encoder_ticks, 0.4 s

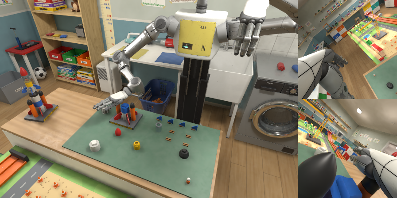R joints 21 51 -55 108 -20 -83 101, 622 -363 88, 40 -26 -88, 73 -49 47, 40, tips 30 105 101, 29 155 104, 4 166 110, -18 153 110. L joints 94 69 -51 110 83 -96 61, 632 237 595, 0 0 -100, -100 0 0, 104, tips 9 10 133, 25 -112 135, 6 -113 135, -11 -113 131. Torso joints 856. Base. Camera 1328 197 830, -74 -32 -59, -39 92 -1
2291,2625,1420,3274,1821,1103,3196,40,30,105,101,29,155,104,4,166,110,-18,153,110,3121,2836,1471,3302,2995,951,2744,104,9,10,133,25,-112,135,6,-113,135,-11,-113,131,856,0,0,2048

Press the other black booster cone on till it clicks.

2286,2614,1416,3250,1808,1119,3206,40,30,104,101,29,155,104,4,166,110,-19,156,106,3121,2834,1470,3301,2995,951,2743,104,9,10,133,25,-112,135,7,-113,135,-11,-113,131,856,0,0,2048
